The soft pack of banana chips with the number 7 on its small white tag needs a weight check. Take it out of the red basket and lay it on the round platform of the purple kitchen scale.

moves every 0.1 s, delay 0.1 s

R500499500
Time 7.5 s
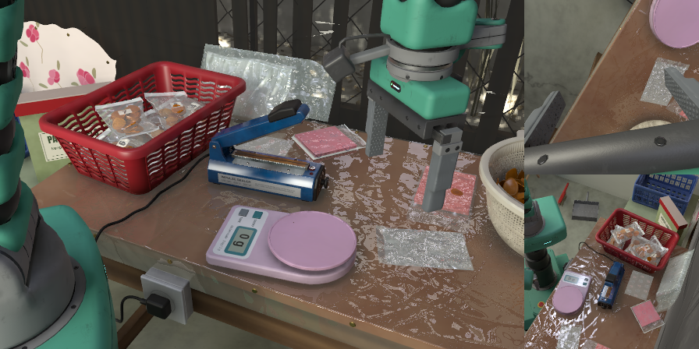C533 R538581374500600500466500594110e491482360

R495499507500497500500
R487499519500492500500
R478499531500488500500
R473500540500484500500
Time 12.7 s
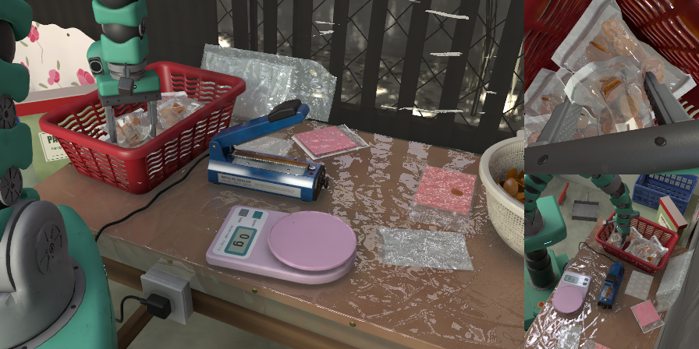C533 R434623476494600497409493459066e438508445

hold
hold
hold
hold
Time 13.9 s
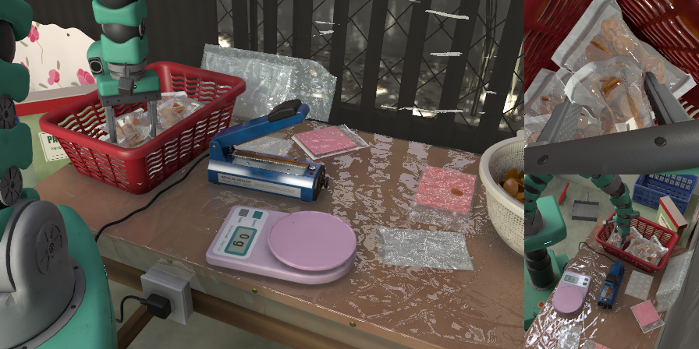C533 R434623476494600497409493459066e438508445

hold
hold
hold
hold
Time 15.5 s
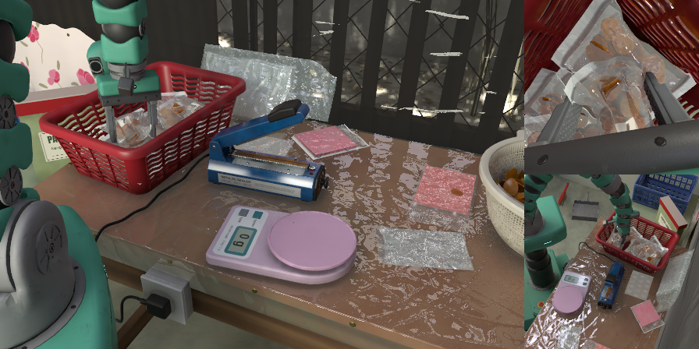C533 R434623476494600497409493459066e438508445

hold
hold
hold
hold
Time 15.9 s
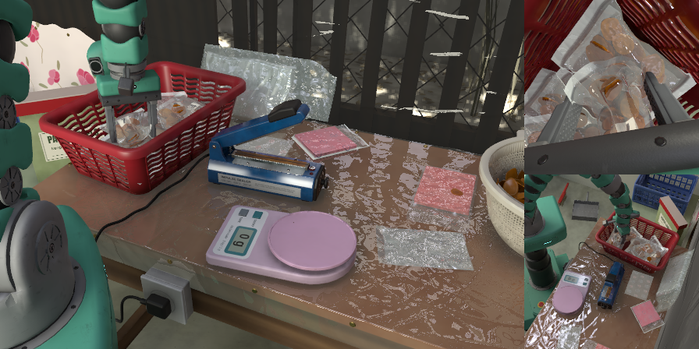C533 R434623476494600497409493459066e438508445

hold
hold
hold
hold
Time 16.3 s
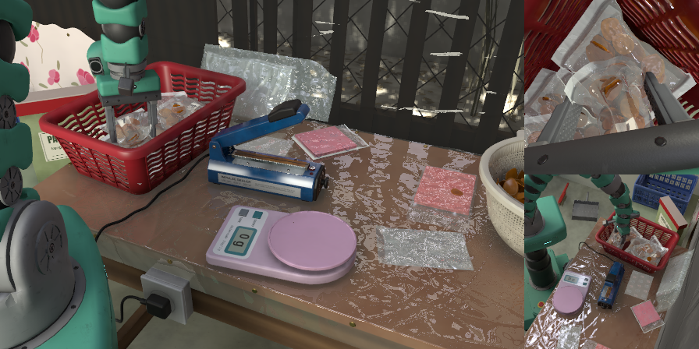C533 R434623476494600497409493459066e438508445

hold
hold
hold
hold
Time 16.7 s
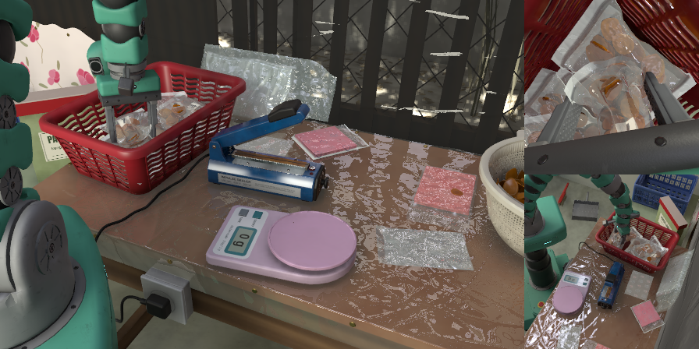C533 R434623476494600497409493459066e438508445

hold
hold
hold
hold
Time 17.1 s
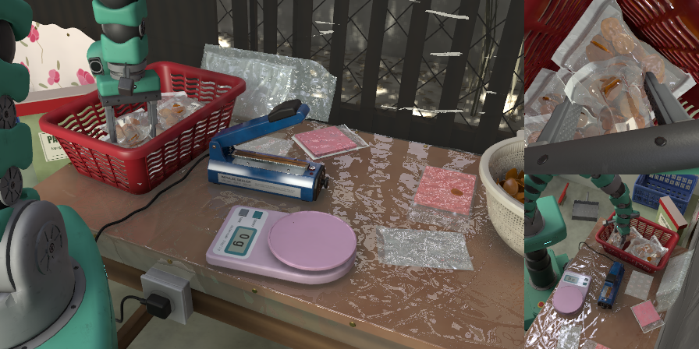C533 R434623476494600497409493459066e438508445

hold
hold
hold
R500498500
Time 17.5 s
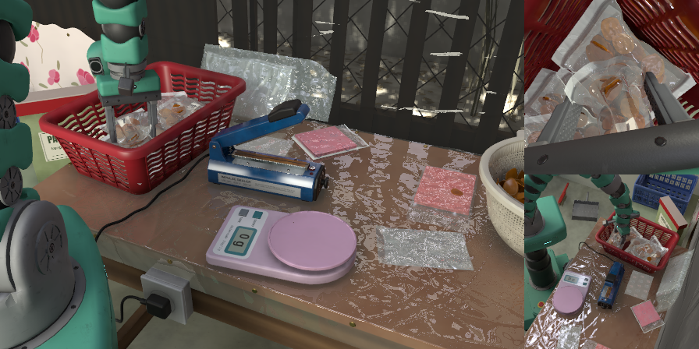C533 R434623476494600497409493459066e438508445

hold
hold
hold
hold
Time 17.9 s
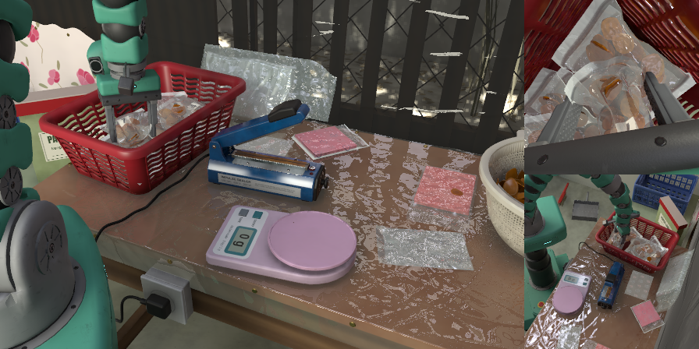C533 R434623476494600497409493459066e438508445

hold
hold
hold
hold
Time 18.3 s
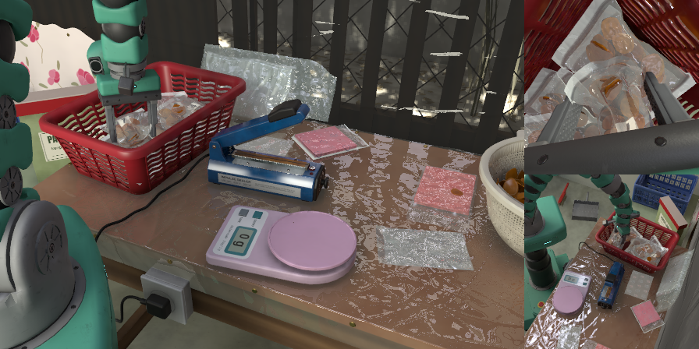C533 R434623476494600497409493459066e438508445

hold
hold
hold
hold
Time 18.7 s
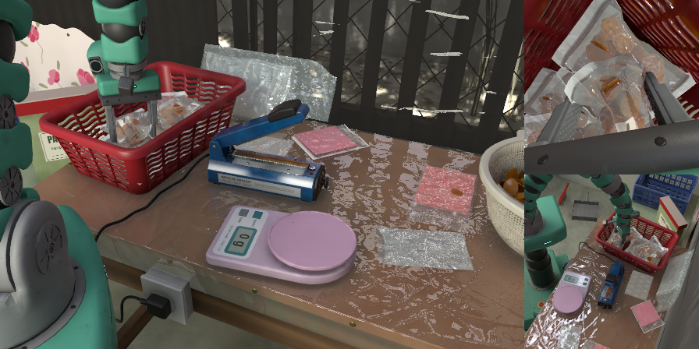C533 R434623476494600497409493459066e438508445

hold
hold
hold
hold
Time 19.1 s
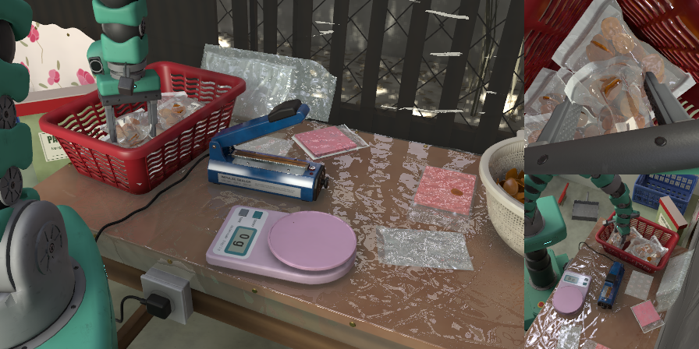C533 R434623476494600497409493459066e438508445

hold
hold
hold
hold
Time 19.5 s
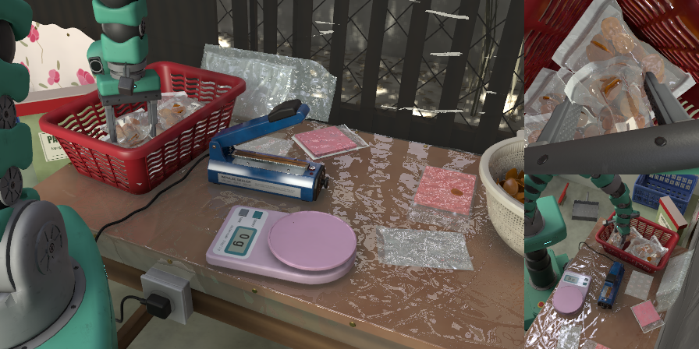C533 R434623476494600497409493459066e438508445

hold
hold
hold
hold
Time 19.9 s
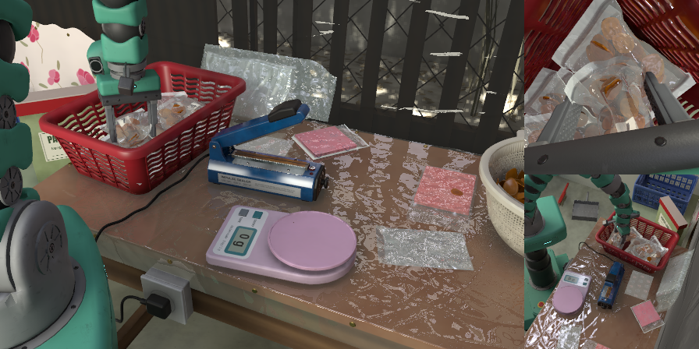C533 R434623476494600497409493459066e438508445

hold
hold
hold
hold
